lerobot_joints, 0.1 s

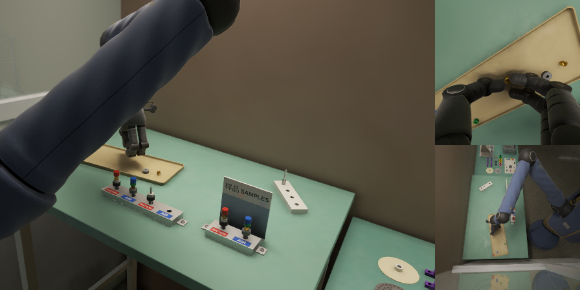R joints -20 133 14 109 -65 33 -68, 655 -543 37, 1 0 -100, -95 -30 -1, 5, tips 0 -15 158, 15 13 160, -15 13 159. Torso joints 433. Base. Camera -394 -479 501, 88 -30 -37, -28 -96 9
{"j1.pos": -19.5, "j2.pos": 132.9, "j3.pos": 14.2, "j4.pos": 108.7, "j5.pos": -64.7, "j6.pos": 33.1, "j7.pos": -68.1, "grip.pos": 4, "thumb_x.pos": 0.0, "thumb_y.pos": -14.8, "thumb_z.pos": 158.1, "index_x.pos": 15.2, "index_y.pos": 13.1, "index_z.pos": 159.6, "middle_x.pos": -15.2, "middle_y.pos": 13.1, "middle_z.pos": 159.4, "t1.pos": 432.9, "forward.pos": 0.0, "left.pos": 0.0, "turn_left.pos": 0.0}

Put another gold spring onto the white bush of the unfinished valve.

{"j1.pos": -13.3, "j2.pos": 130.3, "j3.pos": 12.7, "j4.pos": 113.1, "j5.pos": -68.5, "j6.pos": 32.9, "j7.pos": -58.1, "grip.pos": 3, "thumb_x.pos": 0.0, "thumb_y.pos": -14.4, "thumb_z.pos": 158.0, "index_x.pos": 15.2, "index_y.pos": 13.2, "index_z.pos": 159.2, "middle_x.pos": -15.2, "middle_y.pos": 13.5, "middle_z.pos": 160.1, "t1.pos": 432.9, "forward.pos": 0.0, "left.pos": 0.0, "turn_left.pos": 0.0}
